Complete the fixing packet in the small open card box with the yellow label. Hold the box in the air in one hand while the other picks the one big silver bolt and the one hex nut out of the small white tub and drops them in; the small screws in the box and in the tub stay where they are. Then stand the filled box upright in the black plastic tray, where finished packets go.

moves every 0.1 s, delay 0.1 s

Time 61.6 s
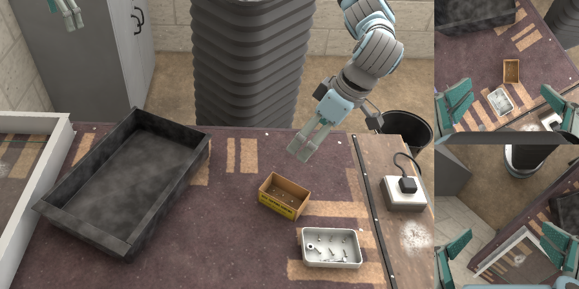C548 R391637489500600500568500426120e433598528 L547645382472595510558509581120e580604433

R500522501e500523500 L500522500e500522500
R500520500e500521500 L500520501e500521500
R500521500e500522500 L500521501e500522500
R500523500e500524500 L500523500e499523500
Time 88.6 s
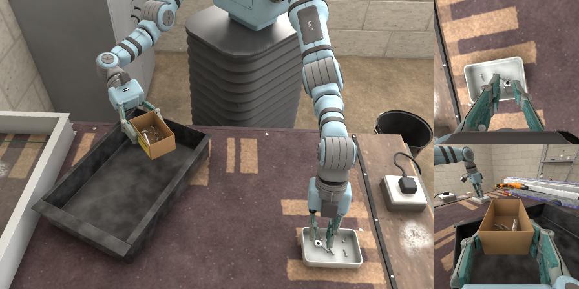C548 R453676422554531422418499443071e452647517 L559695355503598479402507520025e561639427

hold
L500501500500506500500
L500502500499513500500
L500504501499516500500
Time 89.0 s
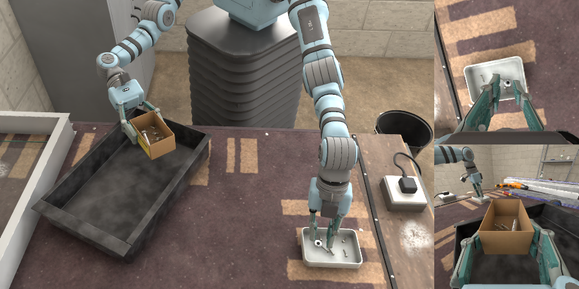C548 R453676422554531422418499443071e452647517 L559695355502598479404507526025e561639427

L500506501499515500500
L501509501500510500500
L501511500
L500512500
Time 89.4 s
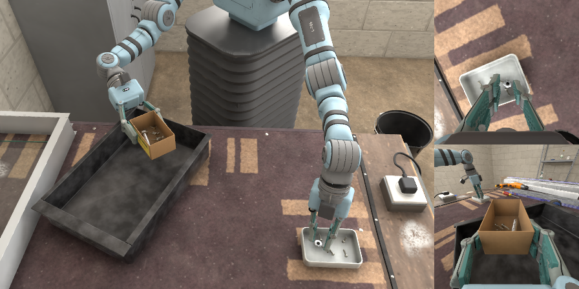C548 R453676422554531422418499443071e452647517 L559699355498598478410508542025e563640428

L499511500
L499508500
hold
hold
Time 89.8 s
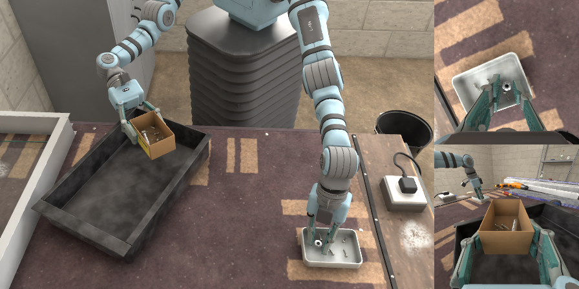C548 R453676422554531422418499443071e452647517 L559703355498598478410507542025e562640428

hold
L500500500500500500484
hold
hold
hold
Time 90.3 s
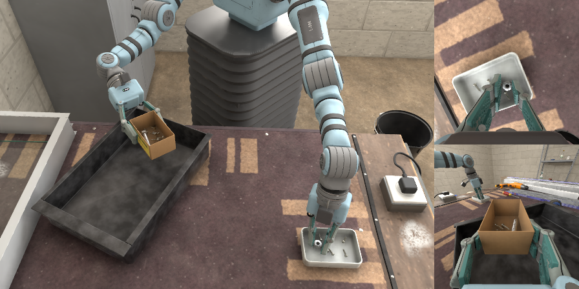C548 R453676422554531422418499443071e452647517 L559703355498598478410508542016e561639427

hold
hold
L499488500
L497475499499500500500
L488465496498501503500
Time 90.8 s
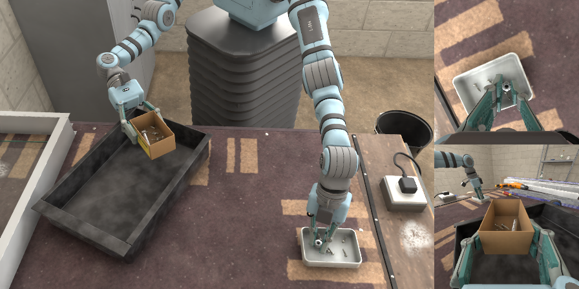C548 R453676422554531422418499443071e452647517 L558701355498598478410508542015e562640428

L478461493496501505500
L468458490494501508500
L461455488493501509500
L460454489493501510500
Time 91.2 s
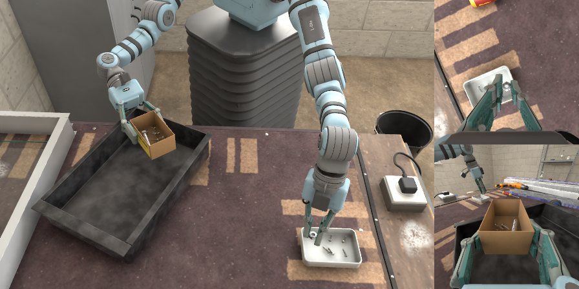C548 R453676422554531422418499443071e452647517 L550686352492596473410505543015e562638427

L460451491492501510500
L462451496493502510500
L462451501494502510500
L459456508496502509500
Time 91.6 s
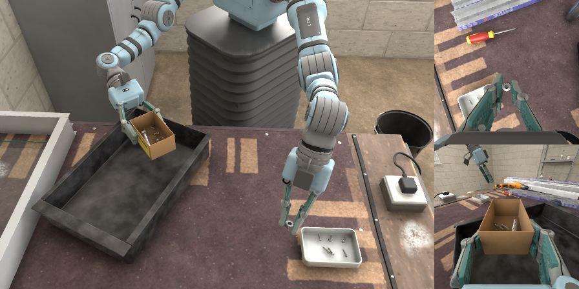C548 R453676422554531422418499443071e452647517 L534666349480591464410497544015e557633426

L453463514499503507500
L448475520502503504500
L445484524505503502500
L445493528507503501500
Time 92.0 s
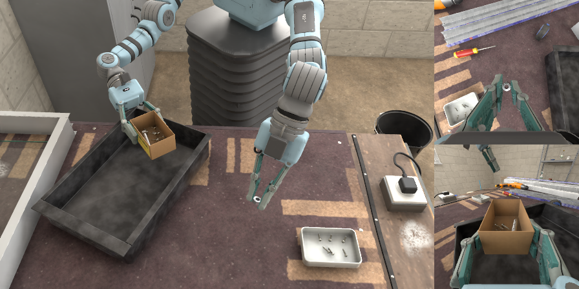C548 R453676422554531422418499443071e452647517 L516652353470588462412490547015e548630426

L446500531509504500500
L448508533510504498500
L449512534511504497500
L452514537511504495500
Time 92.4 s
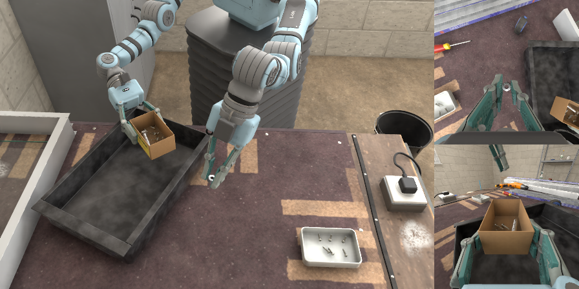C548 R453676422554531422418499443071e452647517 L494651365470592474414486549015e533627429

L455514540510504494500
L459513545509505492500
L463510548508505491500
L466508551508505489500
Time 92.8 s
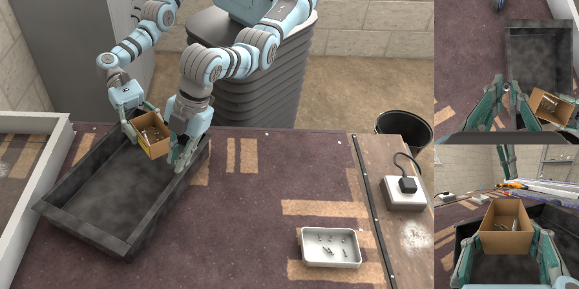C548 R453676422554531422418499443071e452647517 L475657381477597489416486552015e519623435

L469507552507506489500
L472506553506506488500
L477506549504505489500
L485511537502504491500
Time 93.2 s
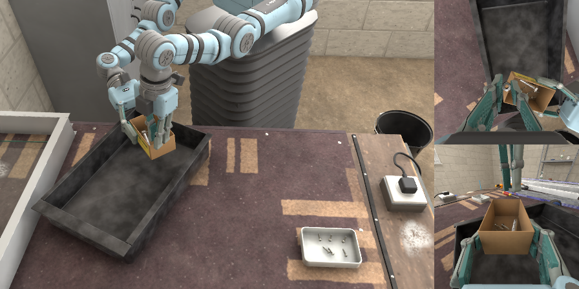C548 R453676422554531422418499443071e452647517 L462660402493600499418495557015e506620445

L491518524502502495500
L497522511502501498500
L500521503
L501514500500500500500
